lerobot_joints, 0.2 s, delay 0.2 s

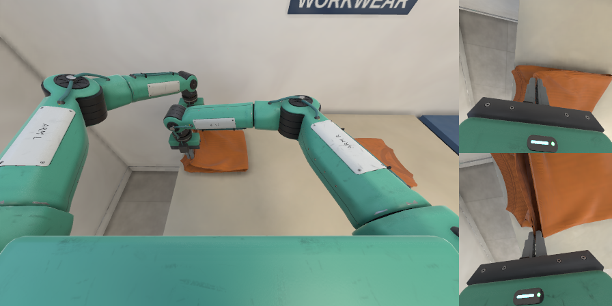R joints 82 -6 -98 77 -96 82 -97, 528 172 117, 0 -1 -100, 2 -100 1, 3. L joints 92 20 -113 57 104 -72 35, 758 180 120, 0 -1 -100, 0 -100 1, 3. Torso joints 679. Base. Head 0 53. Camera 132 2 661, 60 0 -80, 0 -100 0
{"right_j1.pos": 82.3, "right_j2.pos": -6.0, "right_j3.pos": -97.6, "right_j4.pos": 76.5, "right_j5.pos": -96.2, "right_j6.pos": 82.2, "right_j7.pos": -97.4, "right_grip.pos": 3, "left_j1.pos": 91.6, "left_j2.pos": 19.8, "left_j3.pos": -113.1, "left_j4.pos": 57.4, "left_j5.pos": 104.1, "left_j6.pos": -71.6, "left_j7.pos": 35.2, "left_grip.pos": 3, "t1.pos": 678.5, "forward.pos": 0.0, "left.pos": 0.0, "turn_left.pos": 0.0, "pan.pos": 0.0, "tilt.pos": 52.7}

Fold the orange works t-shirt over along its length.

{"right_j1.pos": 81.7, "right_j2.pos": -6.8, "right_j3.pos": -98.0, "right_j4.pos": 75.4, "right_j5.pos": -96.5, "right_j6.pos": 81.7, "right_j7.pos": -97.7, "right_grip.pos": 1, "left_j1.pos": 91.0, "left_j2.pos": 20.1, "left_j3.pos": -113.1, "left_j4.pos": 57.4, "left_j5.pos": 103.8, "left_j6.pos": -71.1, "left_j7.pos": 35.0, "left_grip.pos": 2, "t1.pos": 678.5, "forward.pos": 0.0, "left.pos": 0.0, "turn_left.pos": 0.0, "pan.pos": 0.0, "tilt.pos": 52.6}
